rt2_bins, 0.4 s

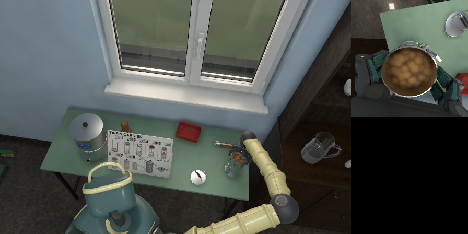R 790 -320 200, 0 -1 -100, 6 100 -1, 102. Base. Camera -106 -298 1735, 51 25 -82, 49 -87 4

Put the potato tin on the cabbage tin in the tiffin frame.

0 129 128 123 128 128 128 44 128 128 128
